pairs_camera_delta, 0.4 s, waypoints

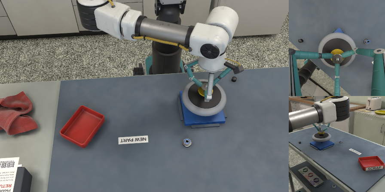R 203 -13 1020, 2 58 81, -92 34 -22, 25, tips 0 -19 167, 19 10 167, -15 10 166. Camera 928, -2 -59 -81

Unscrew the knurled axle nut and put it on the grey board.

position x=-2 y=+1 z=-1 rotation rx=-1.1 ry=-33.5 rz=-46.3 grip=-15 thumb thumb_x=+0 thumb_y=+6 thumb_z=-2 index index_x=-11 index_y=-7 index_z=-6 middle middle_x=+5 middle_y=-2 middle_z=-2
